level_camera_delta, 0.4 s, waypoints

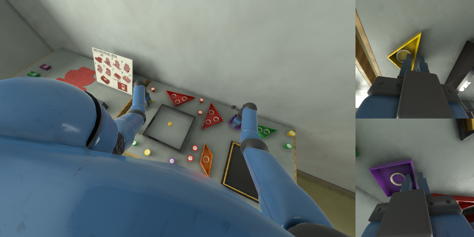R 438 825 408, 0 100 0, -75 -1 -66, 21. L -265 826 602, 0 100 0, 84 0 -54, 21. Base. Camera 850, 0 87 49, 100 0 0

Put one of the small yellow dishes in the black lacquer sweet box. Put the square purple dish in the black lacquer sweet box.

R500500500500500500479 L500500500500500500479 B500500500
